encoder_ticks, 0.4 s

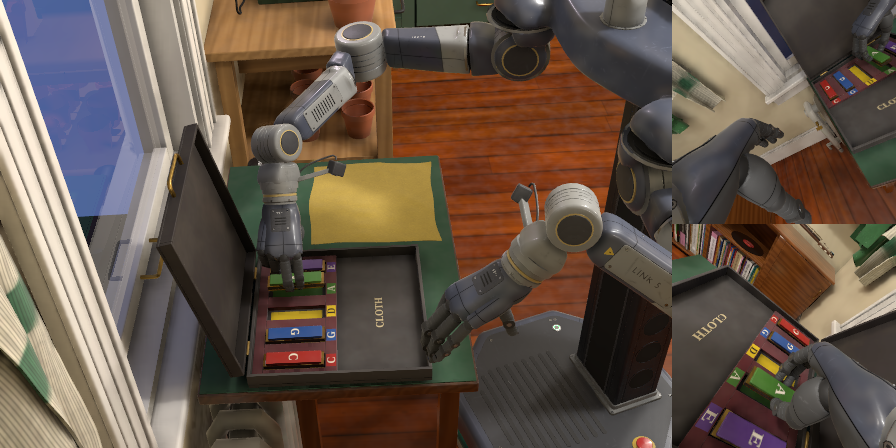R joints 29 83 -92 65 109 -56 -43, 583 -61 55, 0 0 -100, 32 95 0, 21, tips 15 30 124, 24 65 125, 7 65 125, -10 42 56, -22 42 51. L joints 79 79 -59 118 79 -89 23, 421 295 205, 0 0 -100, -98 18 0, 96, tips 15 12 123, 21 -106 124, 4 -106 125, -13 -107 122, -28 -104 102. Torso joints 435. Base. Camera 796 981 1092, -21 -73 -66, -94 32 -6
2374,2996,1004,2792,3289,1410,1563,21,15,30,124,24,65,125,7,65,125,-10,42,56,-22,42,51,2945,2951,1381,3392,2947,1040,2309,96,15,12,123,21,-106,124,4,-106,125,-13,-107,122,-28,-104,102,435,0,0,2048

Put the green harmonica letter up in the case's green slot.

2376,2987,996,2790,3288,1420,1554,6,15,42,120,22,60,124,6,59,122,-10,43,56,-21,41,51,2946,2949,1380,3392,2946,1040,2308,96,15,12,123,21,-106,124,4,-106,125,-13,-107,122,-28,-104,102,436,0,0,2048
